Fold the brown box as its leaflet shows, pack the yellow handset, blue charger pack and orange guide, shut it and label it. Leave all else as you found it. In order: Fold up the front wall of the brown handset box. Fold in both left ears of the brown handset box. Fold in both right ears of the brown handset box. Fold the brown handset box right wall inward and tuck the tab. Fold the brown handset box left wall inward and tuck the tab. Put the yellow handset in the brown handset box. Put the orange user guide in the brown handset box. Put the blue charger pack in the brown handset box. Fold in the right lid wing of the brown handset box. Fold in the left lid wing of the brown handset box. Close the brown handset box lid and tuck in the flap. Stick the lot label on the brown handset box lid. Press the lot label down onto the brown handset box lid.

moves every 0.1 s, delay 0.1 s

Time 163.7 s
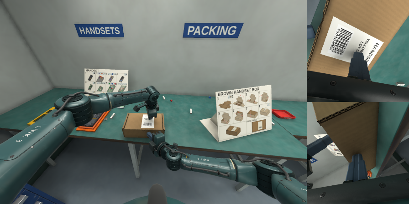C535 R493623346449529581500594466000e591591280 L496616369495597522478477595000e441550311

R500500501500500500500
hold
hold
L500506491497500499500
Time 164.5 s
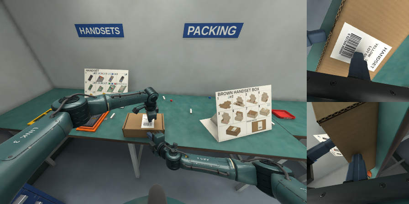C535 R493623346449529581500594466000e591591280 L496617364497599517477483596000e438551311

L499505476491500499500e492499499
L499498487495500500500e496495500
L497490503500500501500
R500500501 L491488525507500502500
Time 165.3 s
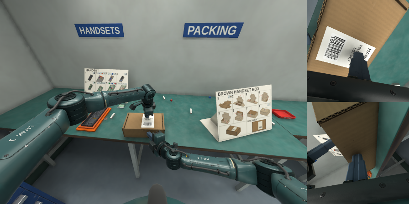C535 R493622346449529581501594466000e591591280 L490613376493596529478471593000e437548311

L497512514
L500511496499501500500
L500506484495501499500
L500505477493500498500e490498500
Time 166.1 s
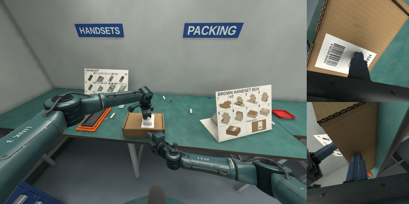C535 R493623346449529581500594466000e591591280 L489616369495597522477477595000e433549311

L500506473491500498500
L499506473491500498500
L499506474491501499500
L499505482
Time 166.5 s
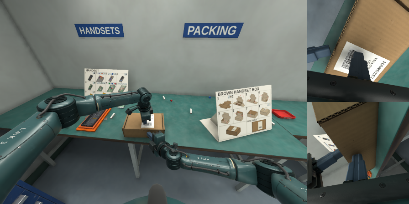C535 R493623346449529581500594466000e591591280 L488617359498599510477490597000e428550310

L500505490496500500500
hold
hold
R500491487496500500540 L493485499
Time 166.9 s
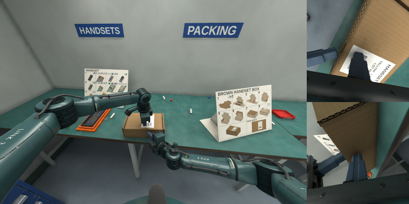C535 R493623346449529581500594466000e591591280 L488617357499600508477491597000e428551310

R500480473491500500540 L483468502499499500540e485482498
R500471469488500500540 L469462504502493498540e469478493
R499470474488500499540 L457471501504486497540
R499480484492500499540 L450477500505483497540
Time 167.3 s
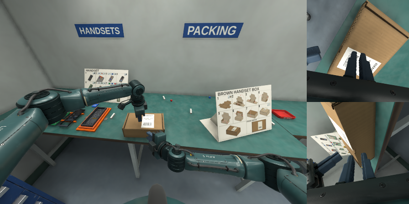C535 R493614337449539577500589455021e594587282 L479606358499600509470491595012e421545309

R499492494497500500540 L449477500505485497540
R500500499499500500540 L450478499504486498540
R500501500500500500540 L453480499503487498540
R500500500500500500536 L470488499502491498540e479494486
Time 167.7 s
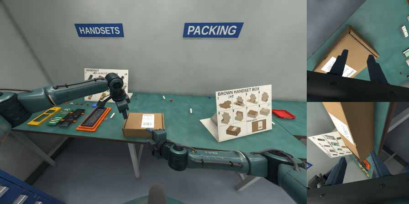C535 R493610334449543575501587450057e595584284 L458596358500599516450486585048e402541300

L489496500501497499536e492495494
hold
hold
L500499500
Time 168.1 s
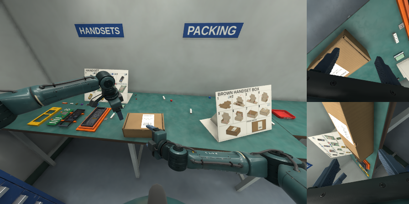C535 R493610334449543575501587450089e595584284 L453594357501598518445486583089e397540296

hold
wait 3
R500500499
hold
hold
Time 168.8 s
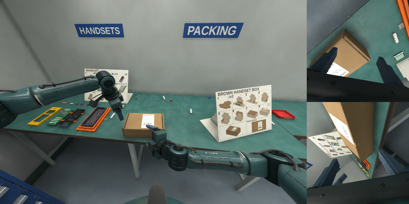C535 R493610334449543575501587450089e595584284 L453594357501598518445486583089e397540296

hold
hold
hold
hold
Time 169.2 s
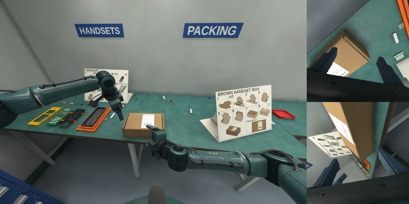C535 R493610333449543575501587450089e595584284 L453594357501598518445486583089e397540296

hold
hold
hold
hold
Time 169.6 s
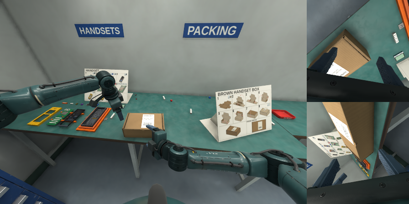C535 R493610333449543575501587450089e595584284 L453594357501598518445486583089e397540296

done
